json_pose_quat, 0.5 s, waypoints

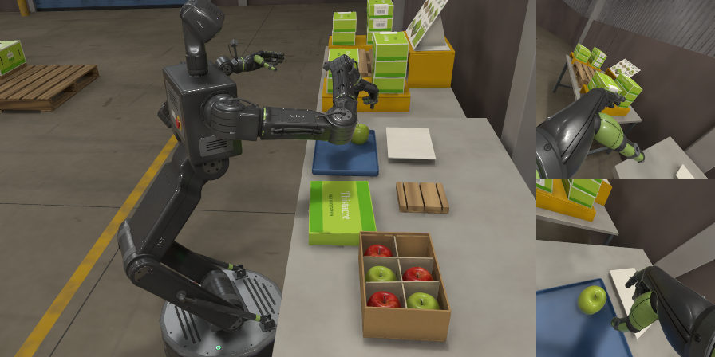R 600 -30 1004, 8 2 -100, 98 18 8, 43, tips 15 7 125, 15 87 125, 6 43 74, -10 40 66, -22 39 60. L 450 400 1088, 79 -57 -22, -61 -77 -18, 96, tips 15 12 123, 21 -106 124, 4 -106 125, -13 -107 122, -28 -104 102. Base. Camera -310 -1457 1693, 30 81 -50, 93 -37 -5
{"right": {"position": [0.600, -0.030, 1.004], "rotation": [0.027, 0.638, 0.769, 0.033], "gripper": 0.043, "thumb": [0.015, 0.007, 0.125], "index": [0.015, 0.087, 0.125], "middle": [0.006, 0.043, 0.074], "ring": [-0.010, 0.040, 0.066], "little": [-0.022, 0.039, 0.060]}, "left": {"position": [0.450, 0.400, 1.088], "rotation": [0.138, 0.718, -0.310, 0.608], "gripper": 0.096, "thumb": [0.015, 0.012, 0.123], "index": [0.021, -0.106, 0.124], "middle": [0.004, -0.106, 0.125], "ring": [-0.013, -0.107, 0.122], "little": [-0.028, -0.104, 0.102]}, "base": [0.000, 0.000, 0.000]}

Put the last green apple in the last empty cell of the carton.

{"right": {"position": [0.611, 0.015, 0.980], "rotation": [-0.008, 0.607, 0.795, -0.004], "ring": [-0.010, 0.041, 0.066], "little": [-0.021, 0.039, 0.059]}, "left": {"position": [0.450, 0.400, 1.089], "rotation": [0.138, 0.717, -0.310, 0.609]}}
